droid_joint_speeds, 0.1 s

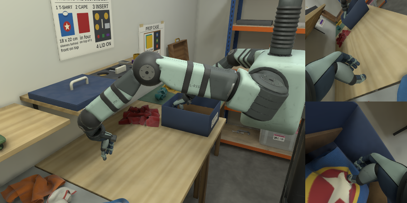R joints 84 54 49 71 10 5 -66, 566 -407 40, 0 1 -100, 100 1 0, 20, tips 13 22 105, 18 55 105, 3 55 105, -11 56 103. L joints 110 20 -10 67 -44 -36 -68, 558 277 161, -2 9 -100, -27 96 9, 30, tips 13 -18 104, 17 -61 106, 4 -61 105, -11 -61 103. Torso joints 835. Base. Camera 38 841 693, 45 -80 -39, -87 -49 0

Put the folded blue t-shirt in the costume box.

[0.26, 0.13, -0.03, 0.24, 0.18, 0.04, -0.02, 0.75, 0.000, 0.000, 0.000, 0.000, 0.000, 0.000, 0.000, 0.000, 0.000, 0.000, 0.000, 0.000, 0.00, 0.00, 0.00, 0.00, 0.00, 0.00, 0.00, 0.63, 0.000, 0.000, 0.000, 0.000, 0.000, 0.000, 0.000, 0.000, 0.000, 0.000, 0.000, 0.000, 0.000, 0.000, 0.000, 0.00]
